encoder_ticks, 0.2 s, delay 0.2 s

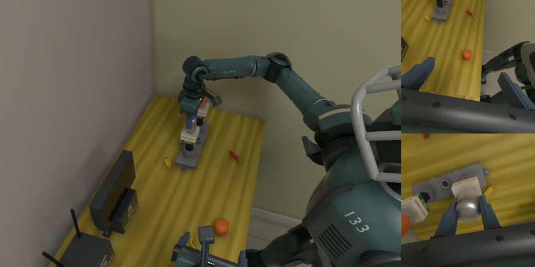R joints 91 70 -82 99 -88 99 -133, 440 -388 1044, 0 0 -100, 32 95 0, 35. L joints 61 42 -39 112 -67 87 -39, 376 78 1130, -20 -74 -65, -96 27 -2, 110. Torso joints 425. Base. Camera 446 324 1719, -4 -70 -71, -100 -3 8
3083,2850,1119,3176,1047,3177,538,35,2737,2528,1605,3326,1290,3042,1606,110,425,0,0,2048

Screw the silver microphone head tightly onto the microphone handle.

3097,2852,1101,3177,1052,3169,1053,31,2737,2528,1605,3326,1290,3042,1606,110,425,0,0,2048
